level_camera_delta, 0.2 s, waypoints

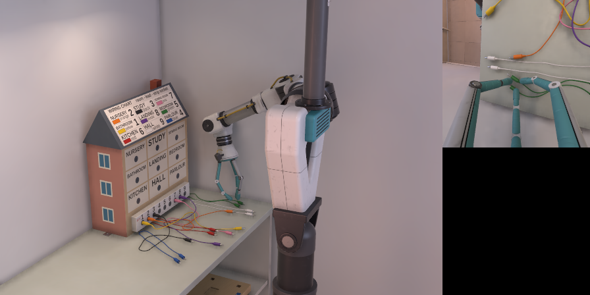R 47 974 2226, 18 95 -24, -58 30 75, 20, tips 0 -16 200, 14 8 200, -14 8 200. Base. Camera 1011, 0 33 94, 100 1 0

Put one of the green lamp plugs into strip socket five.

R501520496497500497499t500500500i500500500m500500500 B500500500
